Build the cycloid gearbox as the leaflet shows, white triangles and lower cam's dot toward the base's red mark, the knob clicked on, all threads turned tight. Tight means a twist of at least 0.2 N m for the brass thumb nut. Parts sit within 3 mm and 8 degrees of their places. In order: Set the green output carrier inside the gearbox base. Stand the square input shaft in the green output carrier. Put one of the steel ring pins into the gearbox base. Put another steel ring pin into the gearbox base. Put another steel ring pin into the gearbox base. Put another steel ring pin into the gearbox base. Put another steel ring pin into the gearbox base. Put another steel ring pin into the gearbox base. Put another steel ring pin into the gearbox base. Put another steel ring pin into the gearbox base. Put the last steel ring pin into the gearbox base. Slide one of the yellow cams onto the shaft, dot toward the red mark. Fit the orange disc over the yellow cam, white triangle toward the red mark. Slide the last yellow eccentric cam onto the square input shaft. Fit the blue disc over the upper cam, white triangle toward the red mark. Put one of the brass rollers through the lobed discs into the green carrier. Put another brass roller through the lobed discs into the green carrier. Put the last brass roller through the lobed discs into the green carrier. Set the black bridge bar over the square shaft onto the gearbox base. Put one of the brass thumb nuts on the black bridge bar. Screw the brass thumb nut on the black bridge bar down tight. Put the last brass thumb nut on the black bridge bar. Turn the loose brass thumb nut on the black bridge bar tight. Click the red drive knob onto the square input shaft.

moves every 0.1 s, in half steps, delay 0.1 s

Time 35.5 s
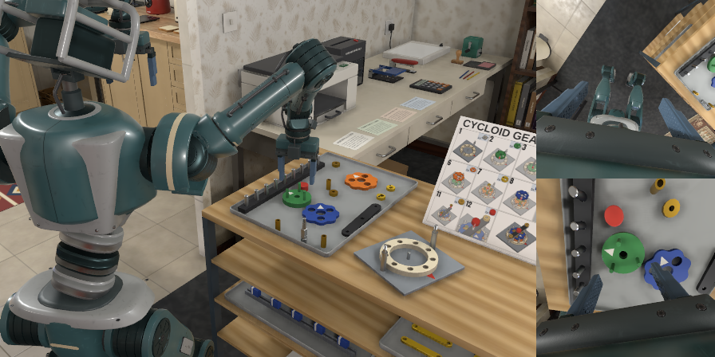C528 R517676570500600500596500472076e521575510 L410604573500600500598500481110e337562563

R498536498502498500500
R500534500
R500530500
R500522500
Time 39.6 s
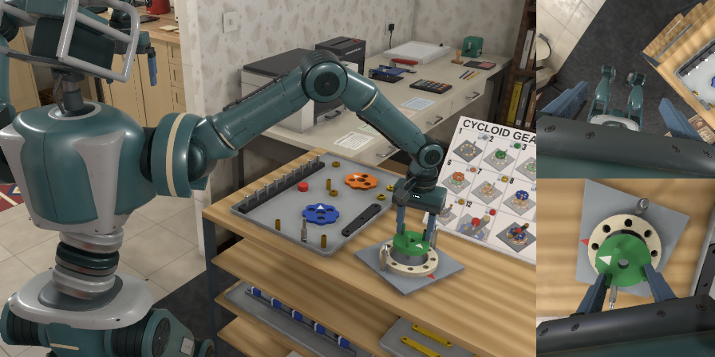C528 R584676504500600500413500550057e525576493 L410604573500600500598500481110e337562563

R498536500
R498532500
R500526500
R500522500
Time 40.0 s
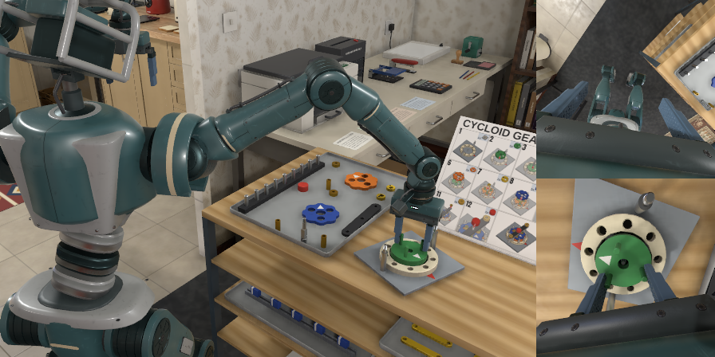C528 R583685505500600500413500550057e528581493 L410604573500600500598500481110e337562563

hold
R500504500
hold
hold
R500502500500500500513
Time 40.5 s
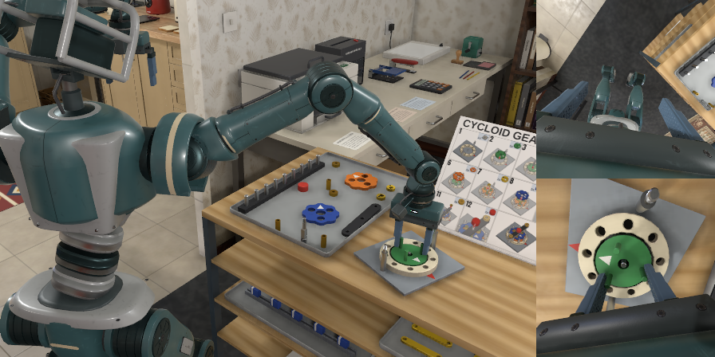C528 R583686504500600500413500550057e529582493 L410604573500600500598500481110e337562563

hold
hold
hold
R500496500
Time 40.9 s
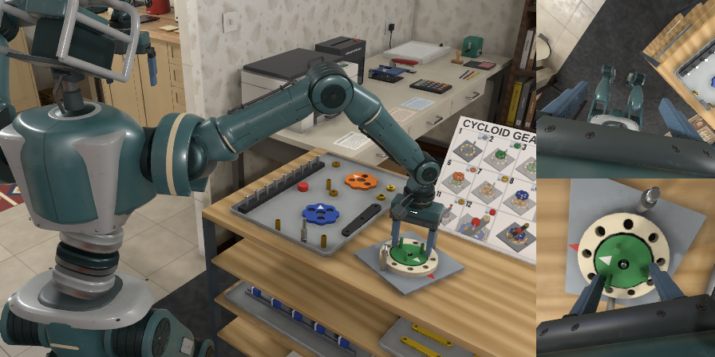C528 R583686504500600500413500550070e529582493 L410604573500600500598500481110e337562563

R500480500
R498464500
R492454502500494500500
R482454506500484500462
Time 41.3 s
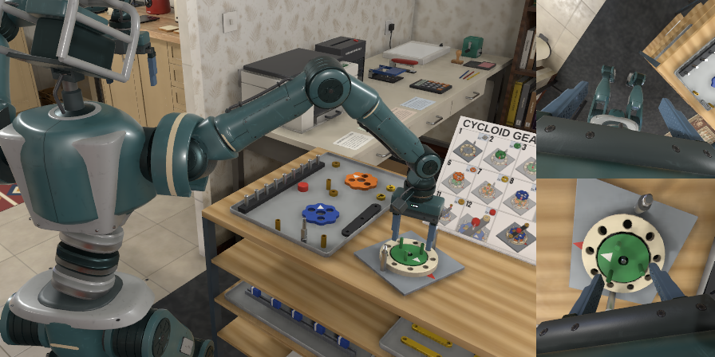C528 R583681504500600500413500549070e527579493 L410604573500600500598500481110e337562563

R452460515500462500500
R422468521500438500500
R402476526500420500500
R391482530500410502500
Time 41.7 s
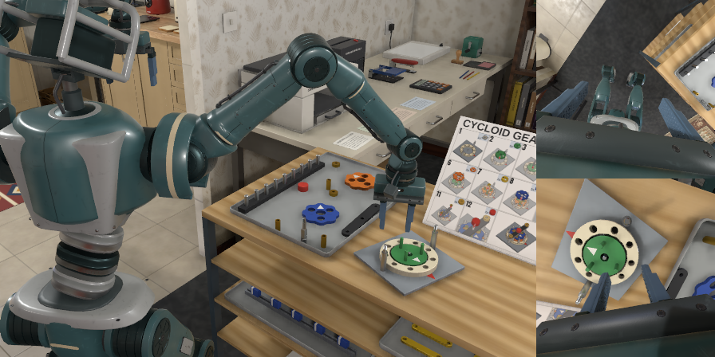C528 R570673508501600500401501515044e520568491 L410604573500600500598501481110e337562563

R385486532500408502500e457454471
R385488532500408502500e465468447
R385486532500408502500e479488426
R387488532500410502500e494506416
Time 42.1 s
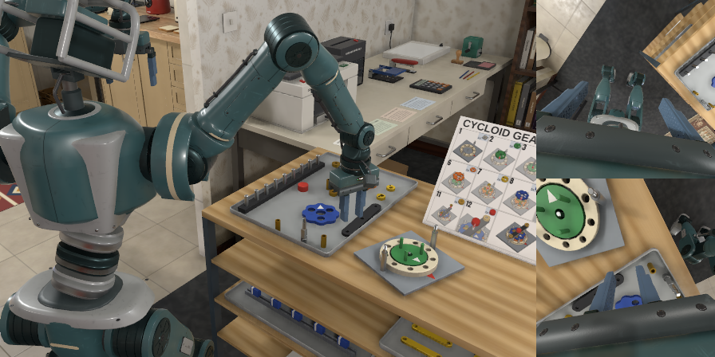C528 R541669516500600500421500439032e509557480 L410604573499600500598501481110e337562563

R397492528500418502500e507522426
R414500524500430502500e517532444
R440508517500450500500e525534466
R464516509500470500500e526532482
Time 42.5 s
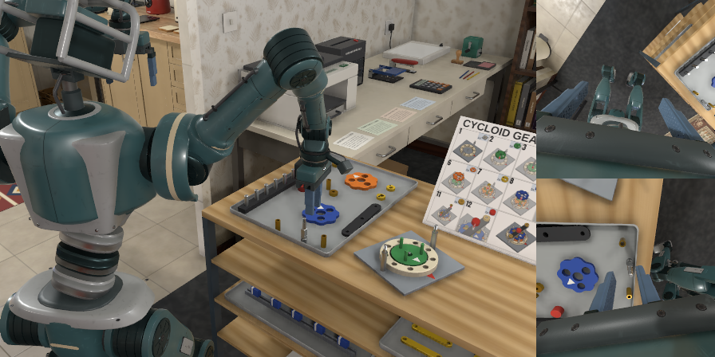C528 R523668521501600500463500407032e512562467 L410604573500600500598500481110e337562563

R484512506500488502500e516520492
R496504502500498502500
R500500500
hold
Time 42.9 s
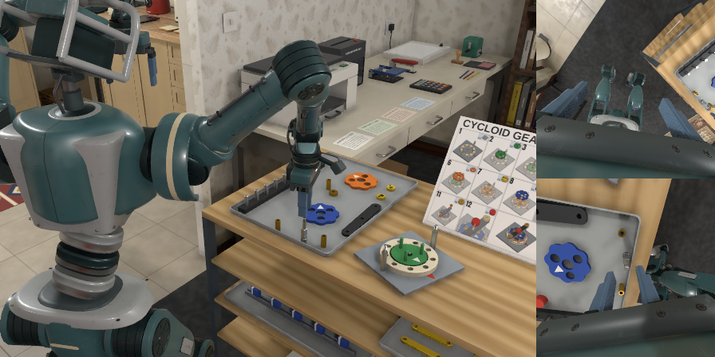C528 R520670521500600500469500405032e514565466 L410604573500600500598500481110e337562563

hold
hold
R500506500500516500500
R500510498500532500500
R500512498500540500500
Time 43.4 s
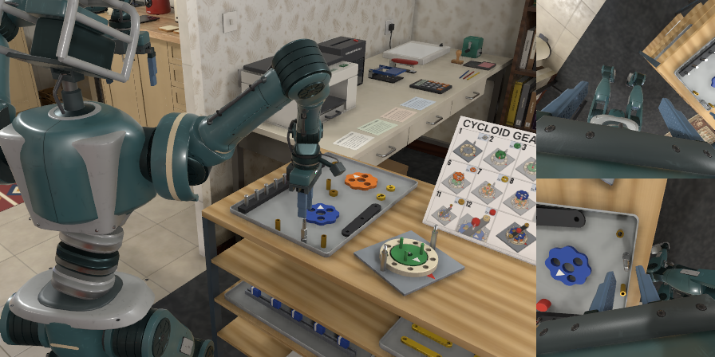C528 R521671521500600500457500410032e514564468 L410604573500600500598500481110e337562563

R500514498500540500500e506500510
R500518498500530500500e514512504
R500524500500518500500e516518504
R500536500500508500500e520520516
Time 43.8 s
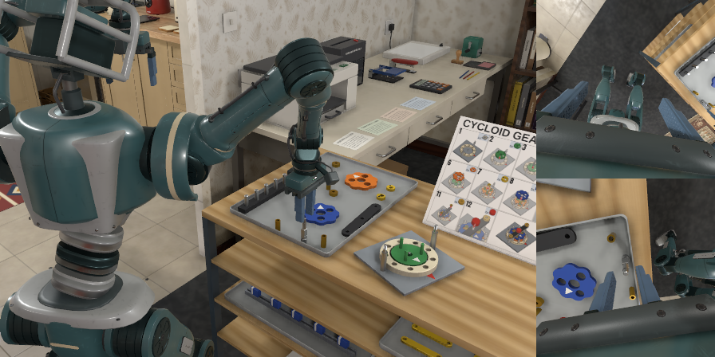C528 R520674521500600500439500421032e515565469 L410604573500600500598501481110e337562563

R500544500e526522524
R500544500
R500536500
R500524500
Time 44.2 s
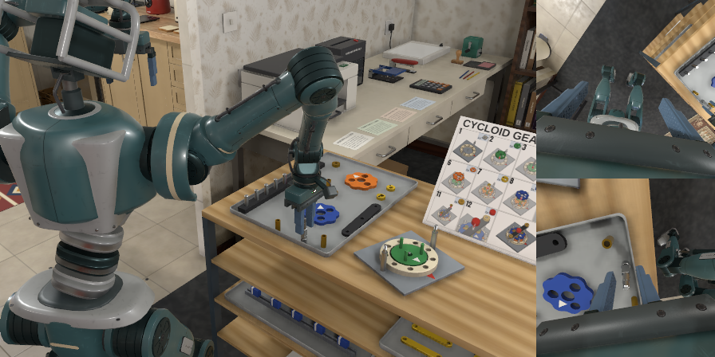C528 R521685521499600500437500422032e521571475 L410604573500600500598501481110e337562563

R500514500500500498468
R500508500
R500502500500500500500
hold
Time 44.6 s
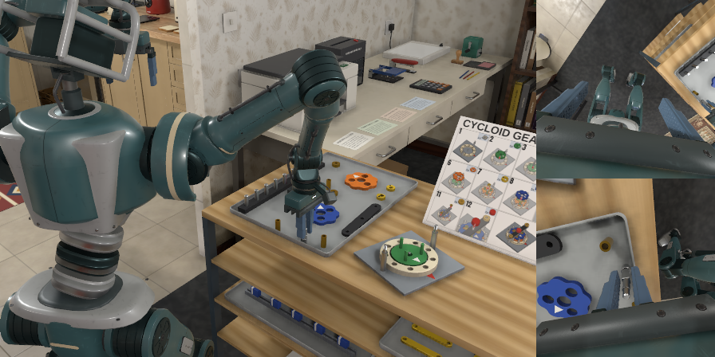C528 R521687521500600500437500422015e522572476 L410604573500600500598500481110e337562563

hold
hold
R500496500
R500480500
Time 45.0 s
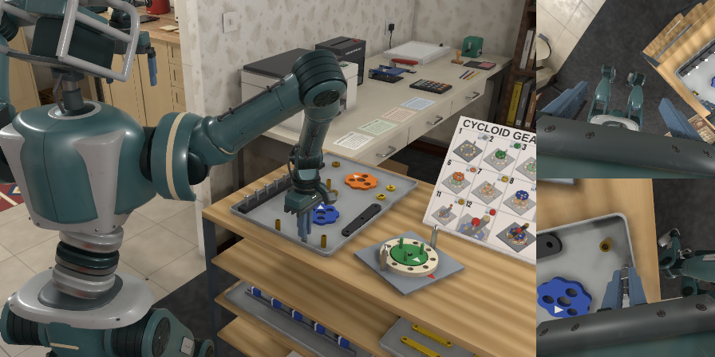C528 R521686521500600500437500422010e522572476 L410604573500600500598500481110e337562563

R504460498
R520444494500504500500
R542438487500508500500
R574450475500512500500
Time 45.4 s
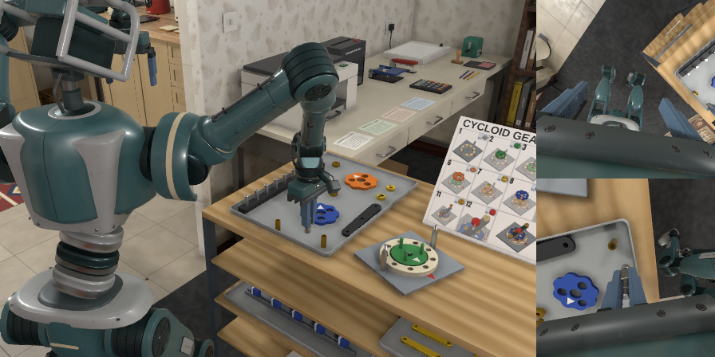C528 R525675520500600500435500424010e516566468 L410604573500600500598500481110e337562563

R599466468500516500500
R611480464498518500500
R615490464498520500500e516530482
R617494462500520500500
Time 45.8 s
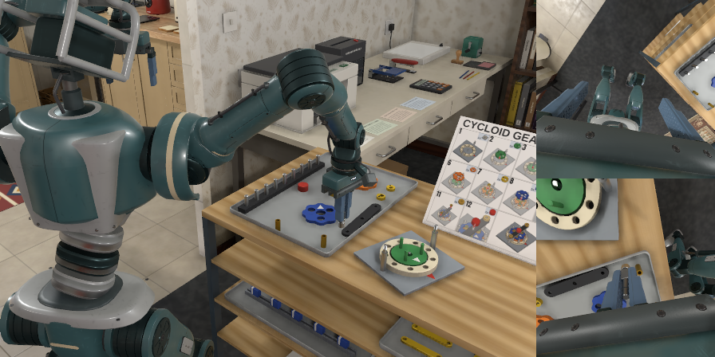C528 R549670512499600500425500434010e516570462 L410604573500600500598500481110e337562563

R615494462500520498500
R611494464498518498500
R601496468498516498500
R582504473498514498500
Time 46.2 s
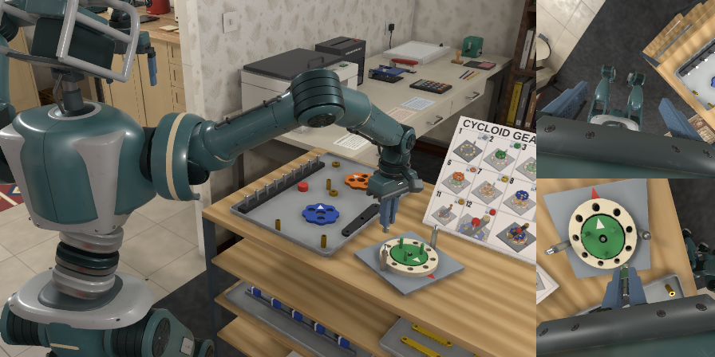C528 R571668505499600500417499444010e521576462 L410604573500600500598500481110e337562563

R560512481500510498500
R532522491500506498500
R510528496
R500526498
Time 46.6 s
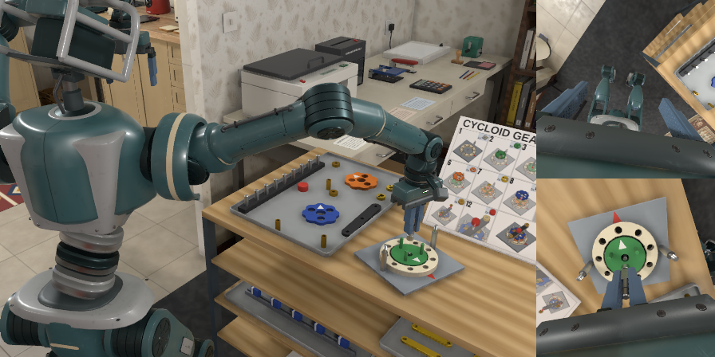C528 R582673501500600500414500449010e526584464 L410604573500600500598500481110e337562563

R500518500
R500510502
hold
hold
